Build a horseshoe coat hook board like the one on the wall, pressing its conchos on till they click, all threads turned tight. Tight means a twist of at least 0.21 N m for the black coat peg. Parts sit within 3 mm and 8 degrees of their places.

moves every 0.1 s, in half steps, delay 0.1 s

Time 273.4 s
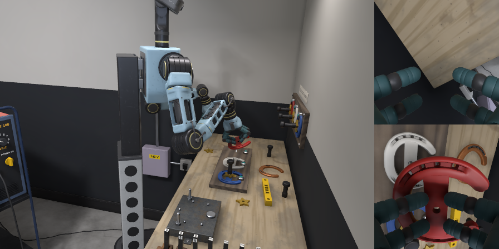C518 R566621550536593502593465488015t519484609i519515608m481515608r481484609e508598490 L546629658537592515427539443031t519524609i519476609m481475609r481524609e453599640

R496528674503514537500
R497552663501514547500
R496568643501512551500
R495570606501508542500
R494562568501504529500e526474561
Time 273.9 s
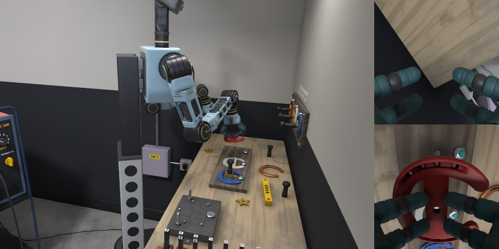C518 R566628583513599500596487477015t519484609i519515608m481515608r481484609e517597523 L546629658537592515427539443031t519524609i519476609m481475609r481524609e453599640

R495546534e522484522
R497530513e519492502
R499516503t500507495m500489492e513496495
hold
R499502498501500502500
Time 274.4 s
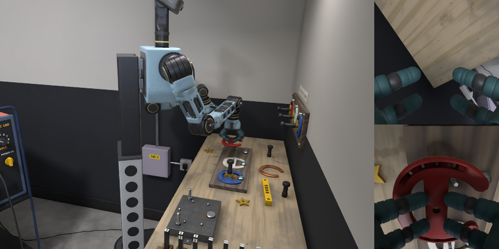C518 R565638592501600500597499475015t519484609i519515608m481515608r481484609e521594530 L546629658537592515427539443031t519524609i519476609m481475609r481524609e452599640

R498498496
hold
hold
hold
hold
R498496496
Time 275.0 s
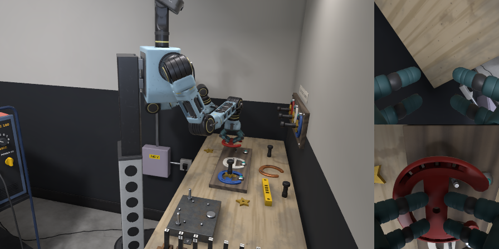C518 R565639592500600500597500475015t519484609i519515608m481515608r481484609e521594530 L546629658537592515427539443031t519524609i519476609m481475609r481524609e452599640

R497496495
hold
hold
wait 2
R507500501
R517506503500502500500
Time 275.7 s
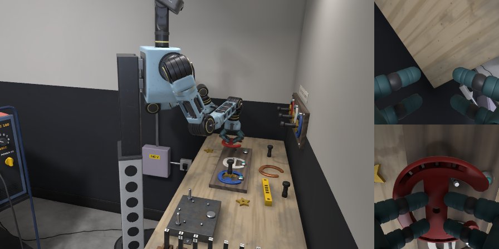C518 R565639591500600500597500475015t519484609i519515608m481515608r481484609e521594530 L546629658537592515427539443031t519524609i519476609m481475609r481524609e452599640

R532514506
R543520510501502502500
R538520510
R530516507
R517516503
